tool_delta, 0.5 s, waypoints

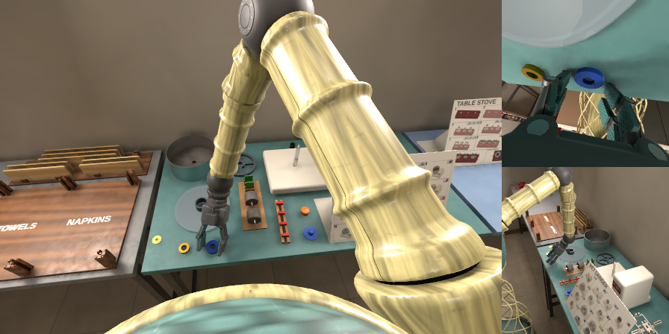R -133 736 332, -15 78 -60, 97 0 -23, 60. Base. Camera 1614, 0 72 69, 100 0 0

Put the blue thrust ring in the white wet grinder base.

R498501494500500500482 B500500500
